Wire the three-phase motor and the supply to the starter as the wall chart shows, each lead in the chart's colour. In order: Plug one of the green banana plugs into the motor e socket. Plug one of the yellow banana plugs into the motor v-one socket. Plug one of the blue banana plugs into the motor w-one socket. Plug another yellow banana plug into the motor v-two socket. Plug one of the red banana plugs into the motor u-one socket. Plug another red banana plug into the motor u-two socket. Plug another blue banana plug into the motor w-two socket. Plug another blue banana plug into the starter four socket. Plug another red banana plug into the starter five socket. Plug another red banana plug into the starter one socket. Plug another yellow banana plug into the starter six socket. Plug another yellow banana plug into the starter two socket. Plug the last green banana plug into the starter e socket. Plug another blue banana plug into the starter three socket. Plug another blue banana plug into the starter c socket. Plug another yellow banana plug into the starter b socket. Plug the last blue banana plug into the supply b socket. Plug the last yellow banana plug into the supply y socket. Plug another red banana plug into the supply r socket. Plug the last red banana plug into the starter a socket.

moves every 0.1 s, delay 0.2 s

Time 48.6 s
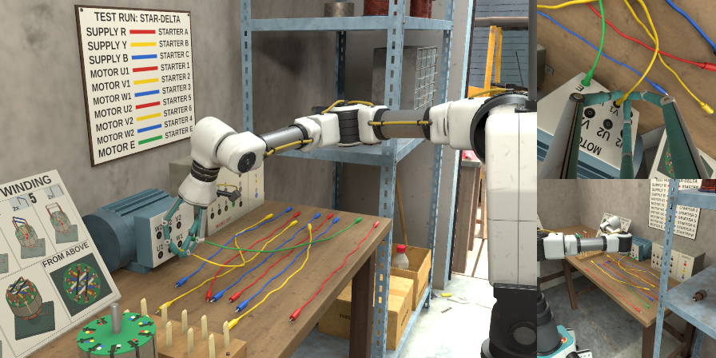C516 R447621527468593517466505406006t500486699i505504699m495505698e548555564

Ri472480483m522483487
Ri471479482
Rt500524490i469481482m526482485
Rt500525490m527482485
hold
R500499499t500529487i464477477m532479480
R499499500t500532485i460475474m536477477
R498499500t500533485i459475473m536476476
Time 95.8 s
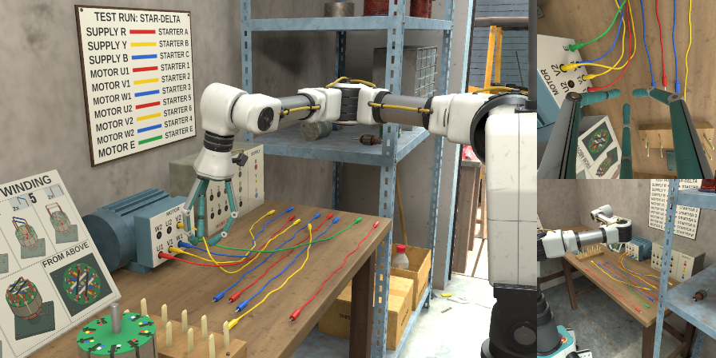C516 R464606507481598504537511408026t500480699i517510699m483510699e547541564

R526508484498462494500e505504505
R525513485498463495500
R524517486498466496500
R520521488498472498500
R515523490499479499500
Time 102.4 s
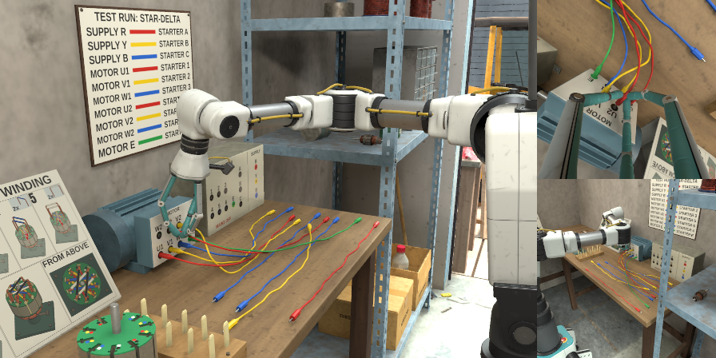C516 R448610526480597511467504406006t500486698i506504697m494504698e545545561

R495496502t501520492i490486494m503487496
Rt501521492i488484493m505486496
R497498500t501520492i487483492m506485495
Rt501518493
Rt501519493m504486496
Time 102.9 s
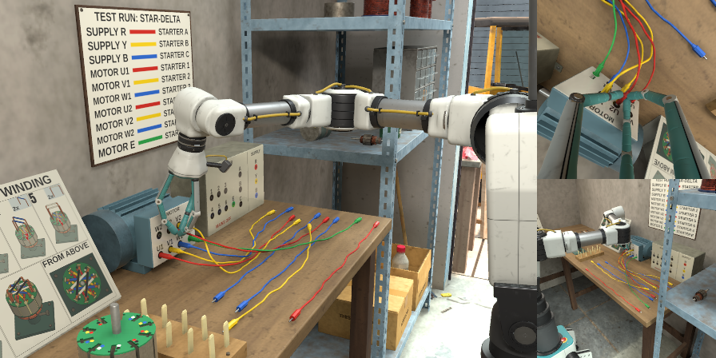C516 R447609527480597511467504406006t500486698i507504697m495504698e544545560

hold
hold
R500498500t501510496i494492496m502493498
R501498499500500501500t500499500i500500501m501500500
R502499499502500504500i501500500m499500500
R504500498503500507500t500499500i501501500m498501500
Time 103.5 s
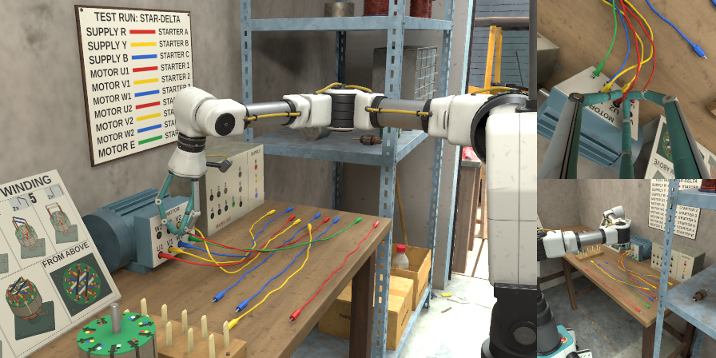C516 R447609527480597511467504406006t500485698i507503697m495503698e544545560

R505502498505501509500t500499500i501501499m497501500e510502511
R505502498505501509500m498500500
hold
Rt500501500i501499500
R501499499500500501500t500503500
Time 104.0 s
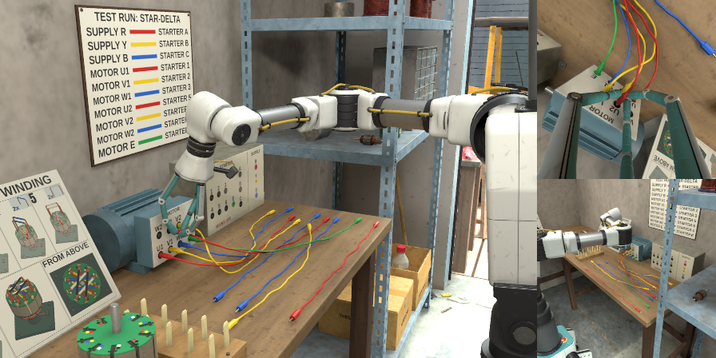C516 R447609527470594516466505406011t500483699i509505697m493505698e547545564

Rt500500501i503502503m497501501
Rt500498501i505503503
Rt500508497i492495497m510494496
Rt500520493i476486489m524485489
Rt500526489i469482483m532481483
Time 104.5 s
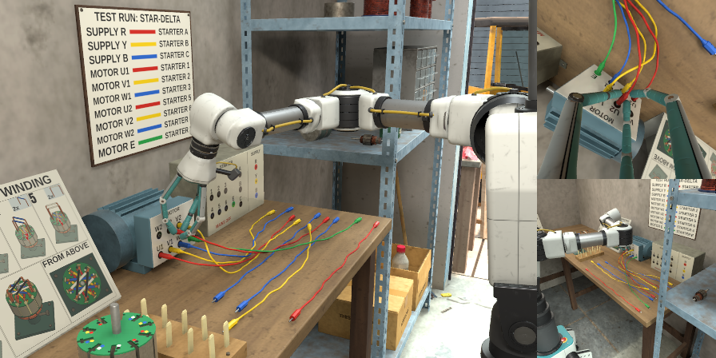C516 R448609527468593517466505406016t500483699i513507699m490506699e548545565

Ri476484487m526482485
Rt500525490i474484486m526481485
Rt500523491m527481484
Rt500520493i478486489m524483487
Rt500515495i483489492m518486491
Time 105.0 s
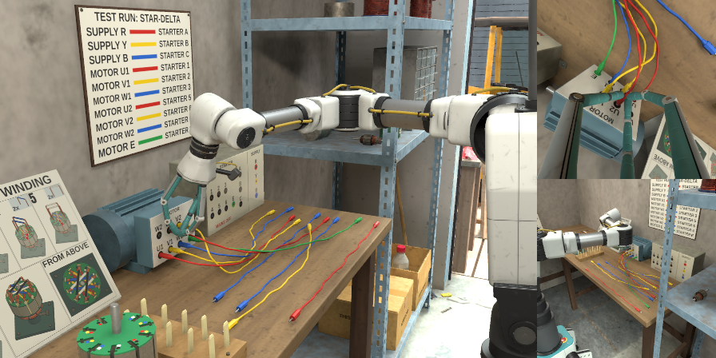C516 R448609527468593517466505406004t500488697i505504696m497505697e548545565

hold
Ri483489492
Rt500519493i479487489m522484488
R499499499t500521492i476485488m525483486
R497498499t500522492i475485487m526482485
R496498500
R494498501t500524490i473484485m527481483
R493499502t500527489i469481482m531479481
R492499503t500530487i465479479m534477477
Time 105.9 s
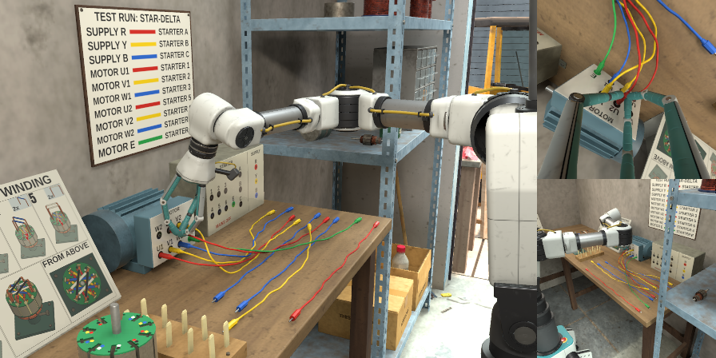C516 R447609527469594516466505406004t500487697i506504697m498504697e547545564

R492499503t500531486i463478476m536476475
R491499504
Rt500530487i462478477
Rt500531487i462477477m535475476
hold
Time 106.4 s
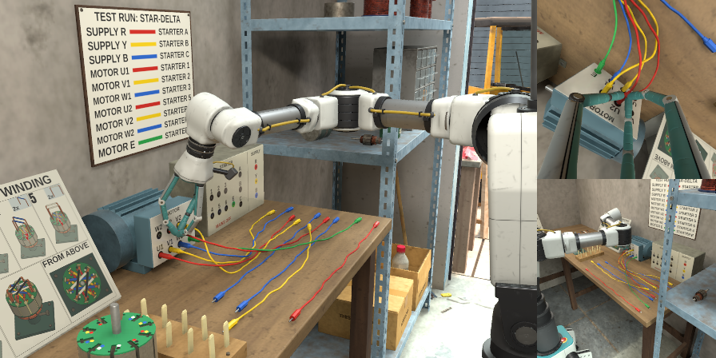C516 R446609528469594516465505406003t500489696i506505697m499505697e547545563

hold
R498499500t500516494i480488490m519487490
R500500498t500500499i499500500m500500501
R501500498t500499500i501500500m499500500
Rt500499500i501500500m499501500
Rt500499500i501501500m499501499
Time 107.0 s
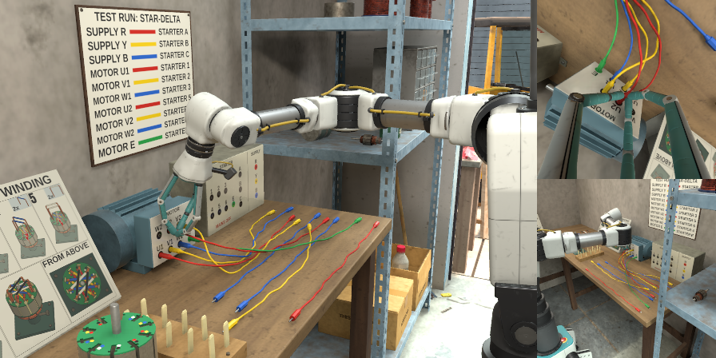C516 R446609528469594517465505406005t500488697i507505697m499505698e546545563

Rt500499500i502501500m498501500
Rt500499500
Rm499500500
hold
R503494497t500499500i501500500m499501500
R509486493
R516479487501494498500
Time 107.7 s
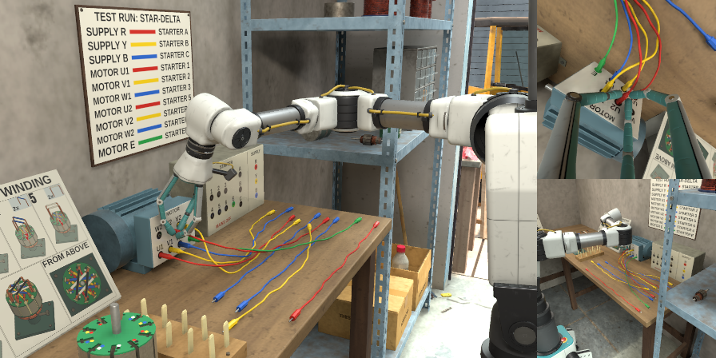C516 R446609528468593517466505406011t500484697i510507698m496507697e547546564

R522476481502485495500t500498501i504502501m492502501
R525479477504475492500t500498502i505503501m490502501
R524485475504469490500i505502501m491502501
R523491476503466489500i503501501m495501501
R521497477502465488500t500499501e500490499
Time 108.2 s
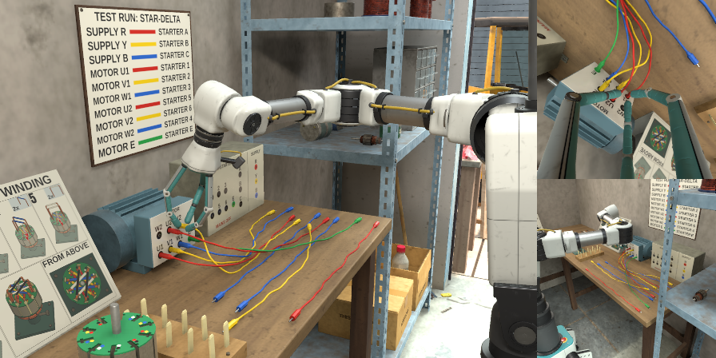C516 R452602522470594514480508402020t500481698i514508698m488509698e548542565

R519500477502464489500e500493499
R518502477501463490500
R518505477500463491500
R517507478499463491500
R517510478499463492500
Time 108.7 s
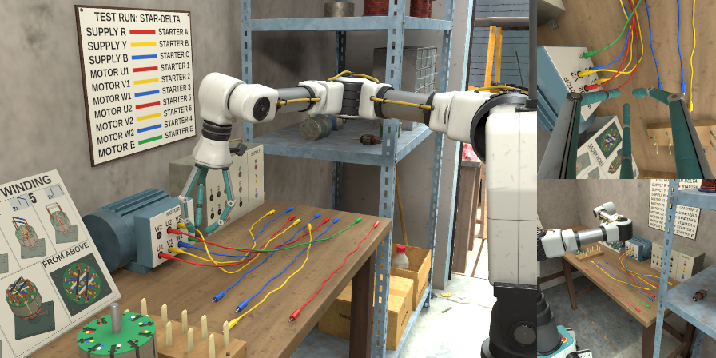C516 R462601512480598505533512406026t500480700i517510699m484510699e548538565

R516513478498463494500m499500500
R515517479498464495500
R515520481498466496500
R513523483498470497500e499513499
R511524486499477499500e500512500
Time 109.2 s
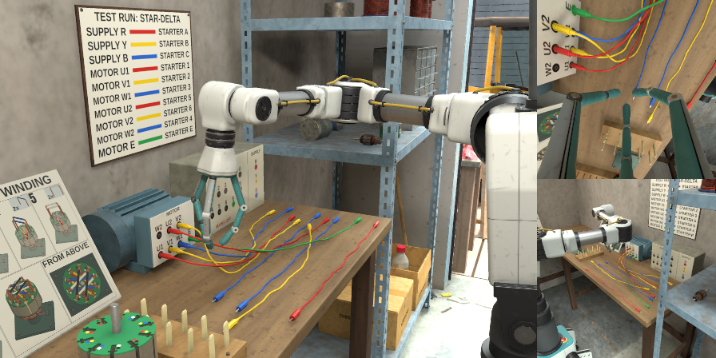C516 R470606503491599495578504438027t500480700i517510699m483510699e547541564

R508526489499485500500
R506526493500492500500
R503521496
R502512497
R501504498
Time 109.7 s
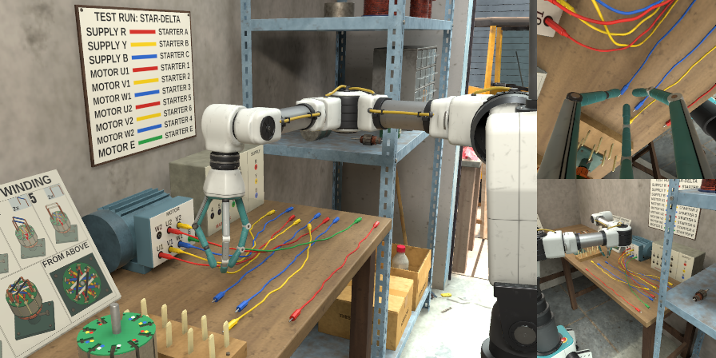C516 R474617497496600492594501466027t500480700i517510699m483510699e547547564

hold
hold
R499509498500498500500t500505500i496498500m504498500
R499518497500497500500t500505498i494497498m506496498
R499526496500497500500t500502500i499500500m501499500
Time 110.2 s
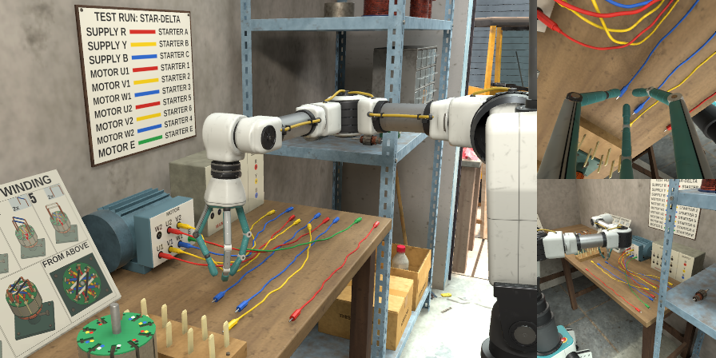C516 R475621497496600492594501467026t500480700i517510699m483510699e547549563

R499527496500498501500t500502500i498499500m502499500
R499523496t500509498i490494497m510494497
R500518497t500501500i499499500m502499500
R500510498t500497501i503502501m498502501
Rt500496502i506503503m494502503
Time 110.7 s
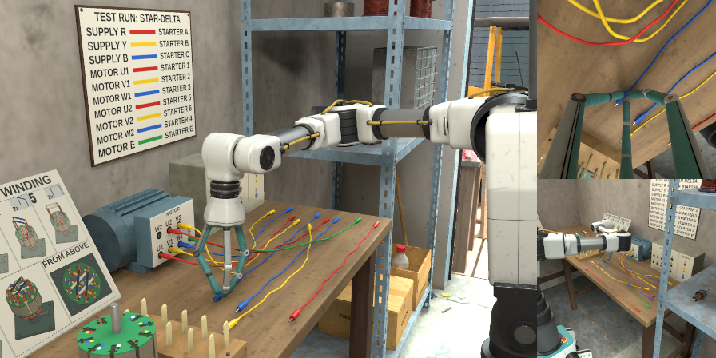C516 R474631496496600491595502470007t500489698i508505697m492505697e547554562

Rt500498501i505501503m495501502
Ri505501502m503497500
Ri504501502m505497500
hold
Rt500503499i499499500m504498498
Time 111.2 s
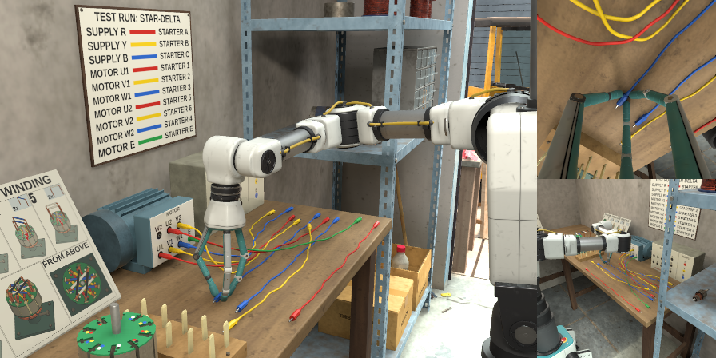C516 R474632496495600492595502470014t500485699i510507698m488507700e547555562

Rt500511496i490494496m512493494
Rt500518493i481488492m520488490
Rt500519493i480487491m519486491
Ri483487492m514486493
Rt500517494
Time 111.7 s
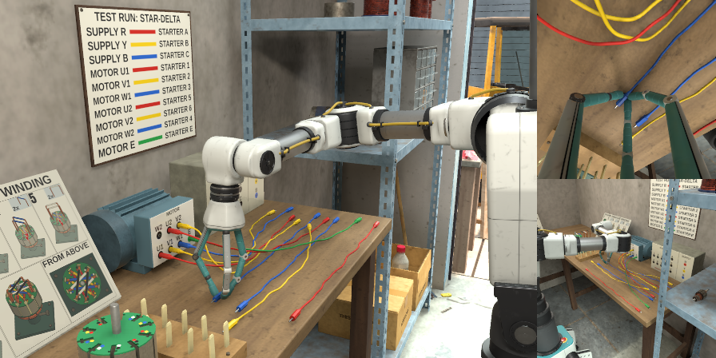C516 R474632496495600492595503470006t500487698i506506697m496506697e547555562

Ri484486492m513486493
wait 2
R502499498m512485494
R501494498
R501485499
R500476500500501499500t500515495i489487494m508487495e499485501
R498467502501507500500t500513496i493490496m505489497
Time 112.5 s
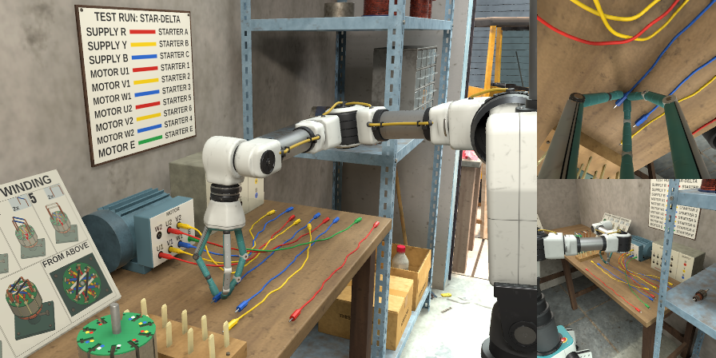C516 R474632496495600492595502470006t500486698i505505697m495504698e547555562

R495463504501515500500t500514496
R493463505502524501500t500515495i493490496m504490497
R492467507502530501500
R492472507502533502500
R491476508502533502500t501516494i494489496
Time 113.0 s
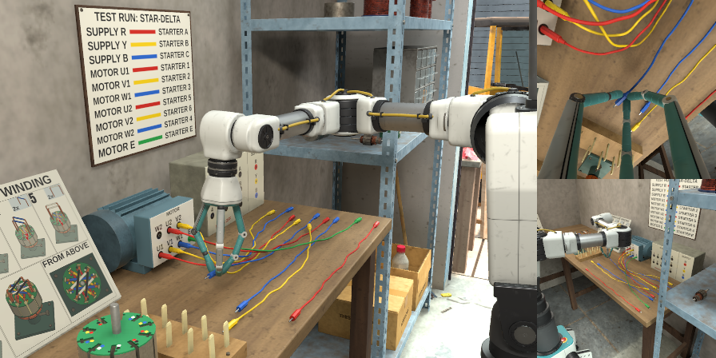C516 R472618498493600494588503452006t500486699i506504697m494504698e546548563

R490480508501533503500e499488499
R489482509501534503500
R489486509501534504500t501517494m503489497
R488487510501534505500
R487490510500534505500
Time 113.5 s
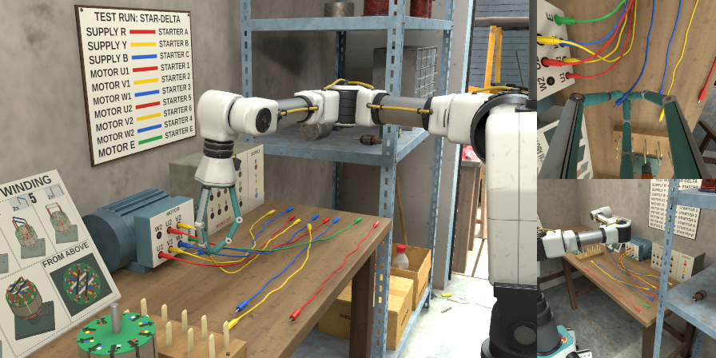C516 R467609502488599500554507416006t500486699i506504697m494504698e545542562

R487492510500534506500
R485494511499533506500
R484497512499533506500t501516494i494488495m502490497
R481500514498532506500e496502496
R479503514497530506500e495503495
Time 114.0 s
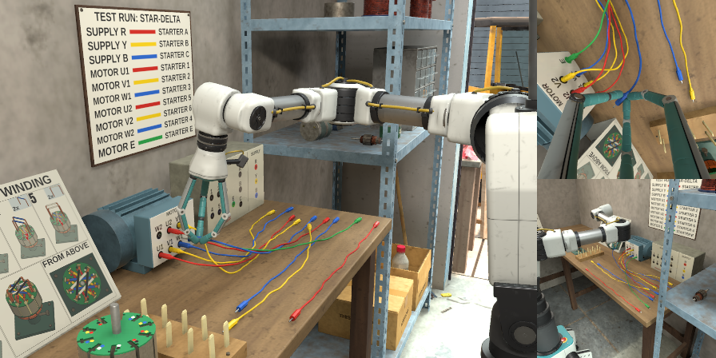C516 R461605508482598507506509401006t500486699i506504697m494504698e544541561

R478505514497524505500
R478507514498517503500
R480509512499509502500
R482509510500504501500
R489506506
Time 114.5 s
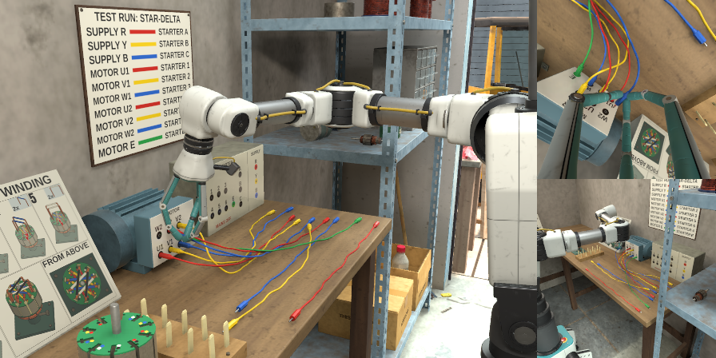C516 R451607514480597511468504405006t500486699i506504697m494504698e542542558

hold
hold
hold
hold
hold
R497499500500498500500
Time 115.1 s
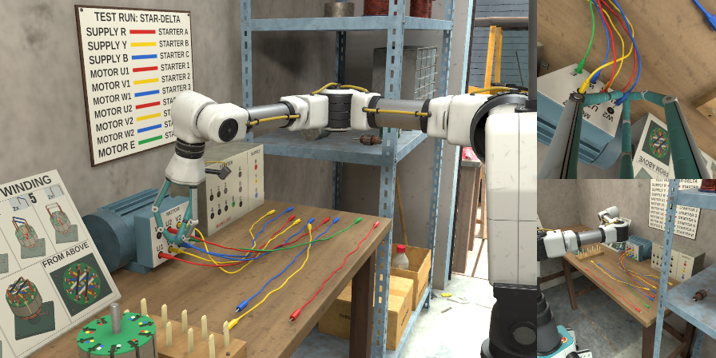C516 R447610517479597511467504406006t500486699i506504697m494504698e541544556

R494500502501496499500
R493500503t501517494i494488496m502490498
R494499503
R495498502
R496497501
R496497501
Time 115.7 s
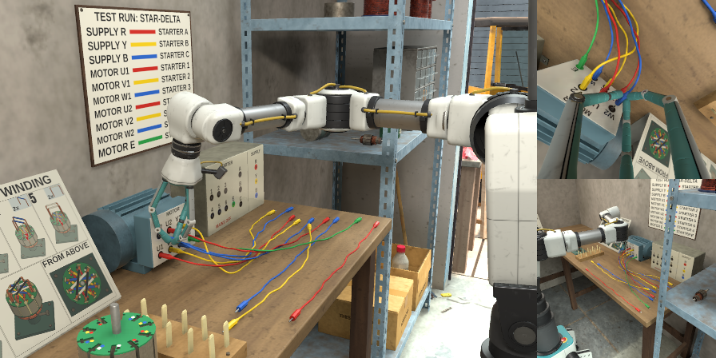C516 R445610518480597511470505405006t500486699i506504697m493504698e540544555

R496496501
R496495502
R495496502t501518493i491486494m503489497
Rt501520492i489485493m505487496
R497498501t501522492i487483492m508485495
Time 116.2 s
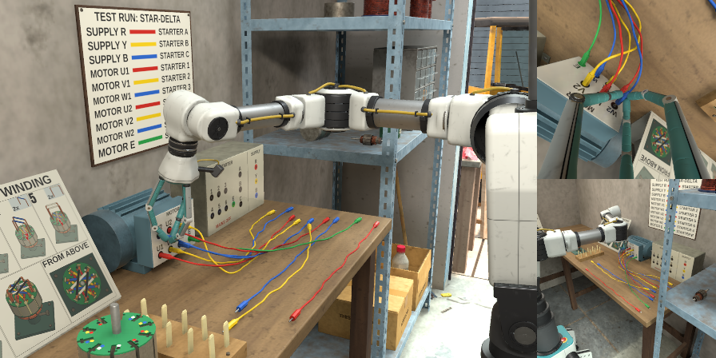C516 R443609519480597511470505405006t500486699i506504697m494504698e539544554

Rt501520493m507485495
Rt501520492
Rt501520492m506486495
hold
hold
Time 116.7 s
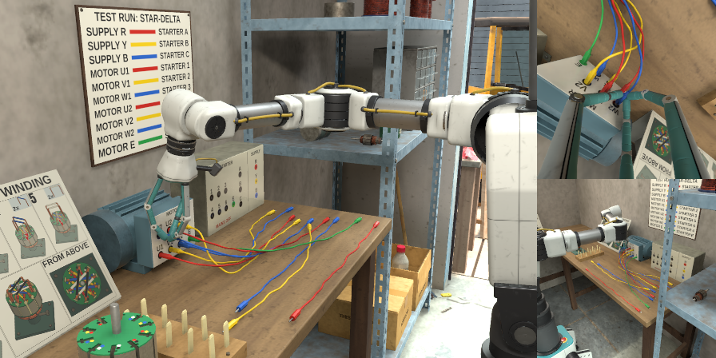C516 R443609519480597511470505405006t500486698i506504697m495503698e539544554

R500499499t501511496i493491496m502493498
R501499499500500501500t500500501i500500501m500500501
R502499499501501504500t500499500i501500500m499500500
R503500498503502507500t500499500i501501500m498501500
R504501498504503509500t500499499i502501499
R504502497504503509500m498500500
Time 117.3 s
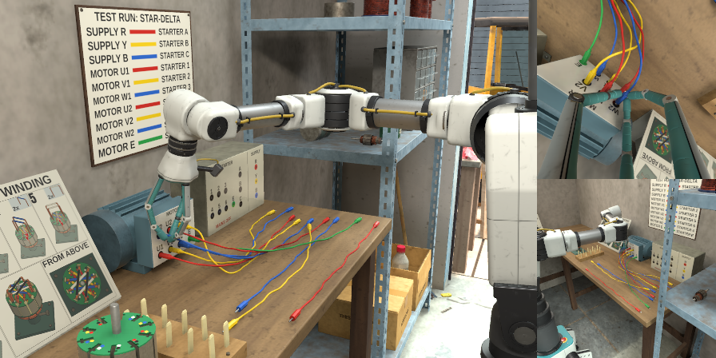C516 R443609519478597512469504405009t500483699i508505698m494504698e539544554

R503501498503502507500e507501508
hold
Rt500501500
Rt500500501i503501502m497501501
Rt500502501i501500502
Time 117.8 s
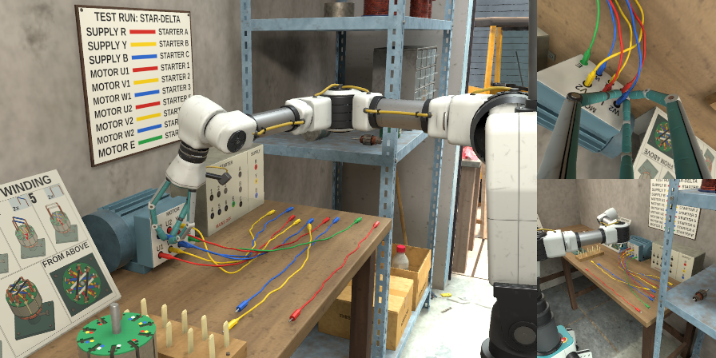C516 R443609519468593517466505406012t500483698i509506697m492505698e542545558

Rt500503501i500500502
Rt500504500i497499501
Rt500501500i496498500
Rt500499500i496497500
Rt500507498i493495497m507496498
Rt500518493i482489491m520489491
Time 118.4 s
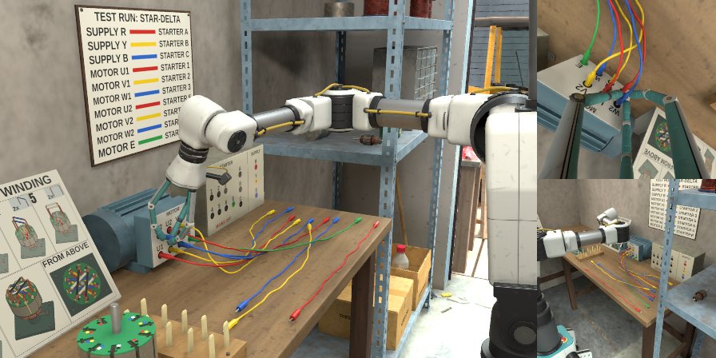C516 R443609519468593517466505406013t500485700i510506700m489506699e542544558

Rt500526490i474484486m528484486
Ri475483486m522483488
Rt500524490i476482486
Ri475481486m520482488
Rt500525490m520481488
Ri475480485m520480487
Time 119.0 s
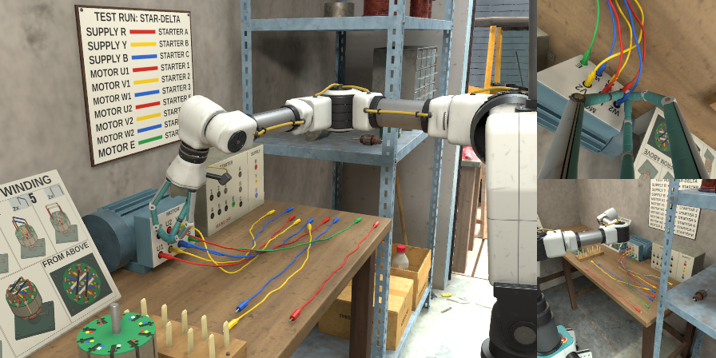C516 R443610519468593517466505406005t500487698i505505698m496506697e542544558

Rt500526489m521479487
Ri474480484
Rt500531486i469476480m527475483
R499498499t500535484i465474477m530473479
R498498500t500536483i464473476m531472478
R496498501t500535483i461476474m536476476
R495498502
R493498502
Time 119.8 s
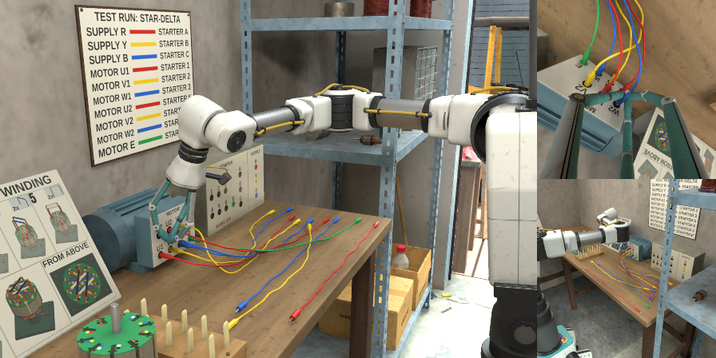C516 R443609519469593516466505406004t500487698i505504698m497505697e542544558

R492498503
R492498503
R492497504
R492497503
hold
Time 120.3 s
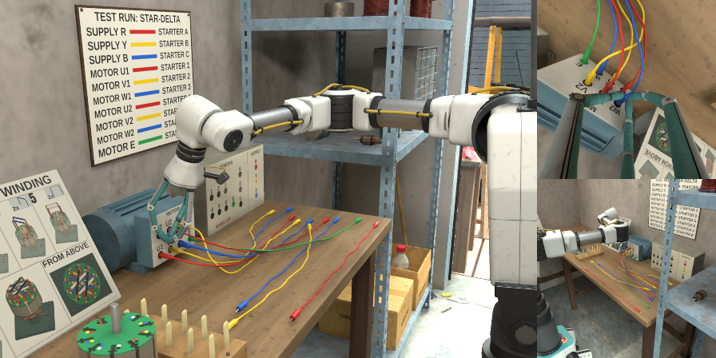C516 R442609520469594516466505406005t500488698i506506698m498506697e541544557

hold
hold
R498497500t500533485i462476476m533476478
R500498499t500522492i475484486m520483488
R500498498t500504499i497496498m499496499
Rt500494501i510504501m487503502
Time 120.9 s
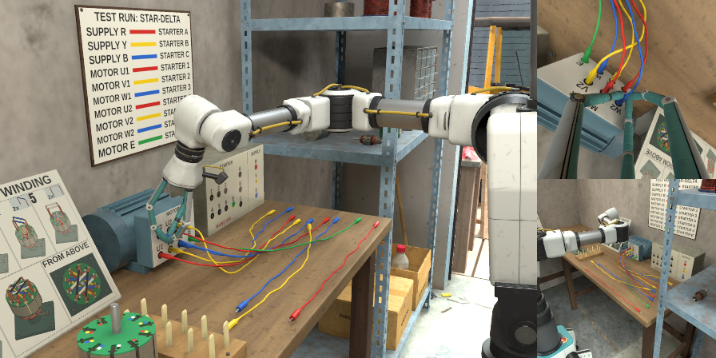C516 R441610520469594517466505406005t500488698i506505698m498506697e541544557

Rt500493501i511505501m485504502
R500498499t500494502i512505502m485504503
Rt500497501i504502501m488503502
R502497500m490501502
R508489500m490500502
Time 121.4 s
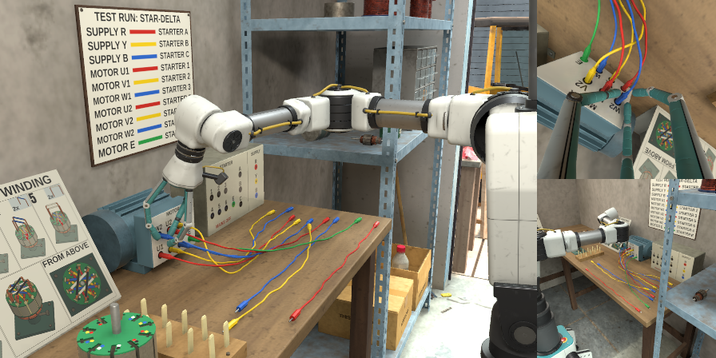C516 R441609519468593517466505406026t500480700i518510700m486511699e541545557

R516480502500502500500t500501500
R530473510498507499500
R541472521495513499500m497497500
R550476532493519498500m504499499
R553481541491524498500m507499499e540494536
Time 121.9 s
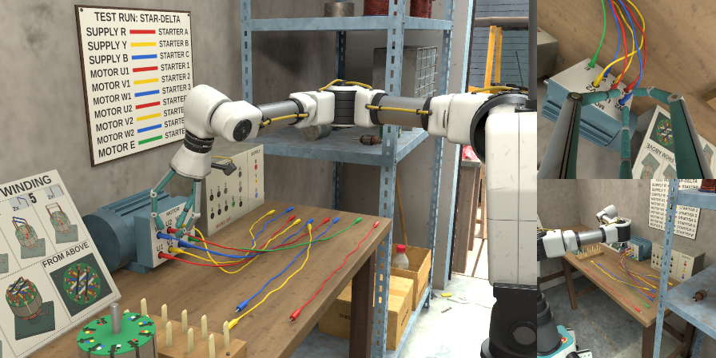C516 R448603522469594517462504408032t500480700i518510700m476511701e544542561

R554488546491527497500e545496536
R553492548491528496500e546498533
R551495550492529496500e545500529
R550497550492529495500e545502526
R550501551493529495500e547502524
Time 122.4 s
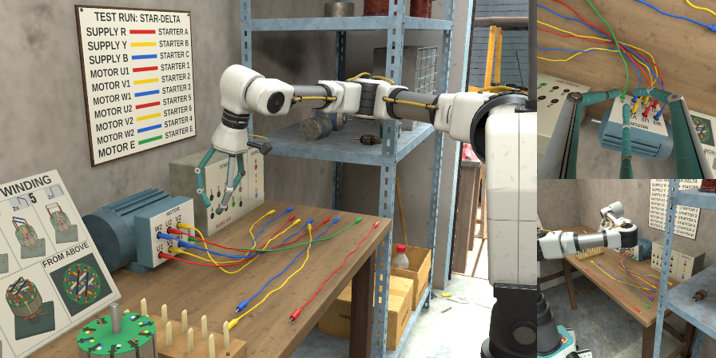C516 R470597541478596514432495427027t500480700i518510700m482510700e562540577

R549502552494529495500
R549504552495529495500
R548506552495530495500
R548509552496530495500
R547510553497530496500
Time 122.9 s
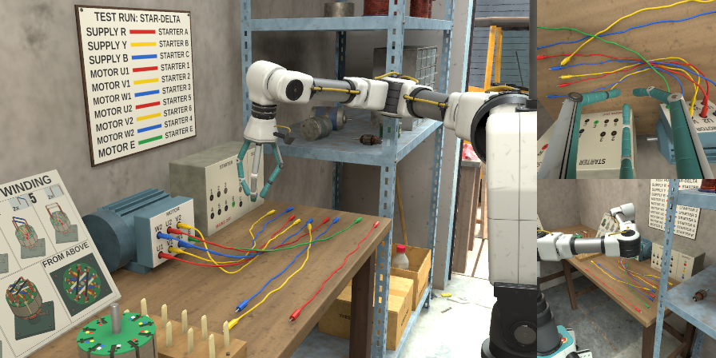C516 R492598564490599512407494464027t500480700i518510700m482510700e582541587

R547513553498529496500e542503509
R547516552498529496500
R545521549499528496500
R541524546500526497500
R534528538500521498500
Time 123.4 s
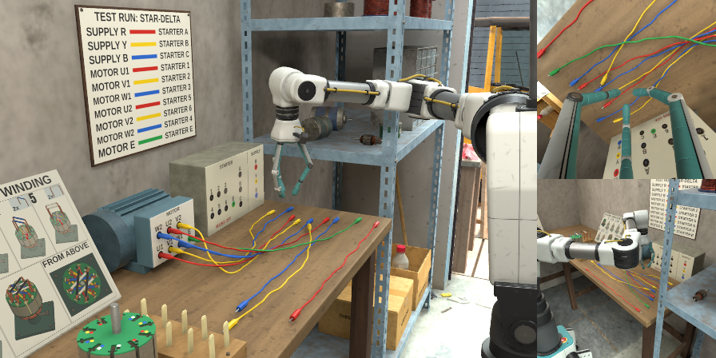C516 R513604587500600509400499508027t500480700i518510700m482510700e601543592

R527529530500515499500
R519529519
R512527511501503500500
R505518504
hold
